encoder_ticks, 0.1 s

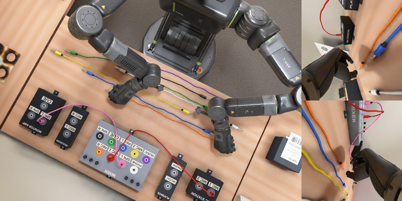R joints 120 14 -121 110 -121 100 -105, 513 -148 48, 6 -74 -67, 100 8 0, 15, tips 15 26 125, 15 68 125, 6 43 74, -10 40 66, -21 39 60. L joints 117 59 -120 122 36 -97 55, 492 400 48, -8 74 -67, -99 -10 0, 15, tips 16 -26 124, 15 -69 125, 6 -43 74, -10 -40 66, -21 -39 59. Torso joints 171. Base. Camera 584 55 1150, -10 -4 -99, -45 89 1
3418,2204,667,3304,667,3191,856,15,15,26,125,15,68,125,6,43,74,-10,40,66,-21,39,60,3379,2719,682,3433,2460,939,2674,15,16,-26,124,15,-69,125,6,-43,74,-10,-40,66,-21,-39,59,171,0,0,2048

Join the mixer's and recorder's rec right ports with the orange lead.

3413,2204,665,3302,664,3187,858,15,16,25,125,15,68,125,6,42,73,-10,40,66,-21,39,60,3372,2721,681,3432,2455,943,2679,15,15,-26,124,15,-68,125,6,-44,74,-10,-40,66,-21,-40,59,172,0,0,2048
